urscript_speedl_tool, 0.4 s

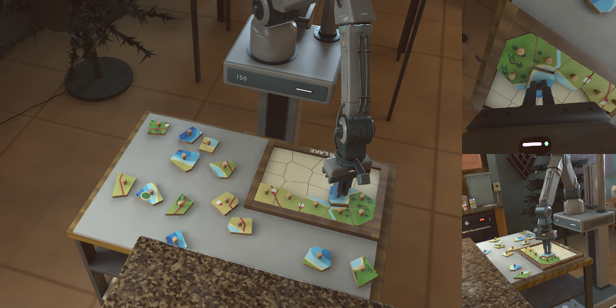R 287 1030 849, 0 100 -1, -96 0 -29, 11. Base. Camera 1864, 0 72 69, 100 0 0

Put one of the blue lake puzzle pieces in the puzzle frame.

speedl(in_tool([0.006, 0.001, 0.021, 0.00, 0.00, 0.00]), a=5)
rq_move(254)
set_base([0.000, 0.000, 0.000])
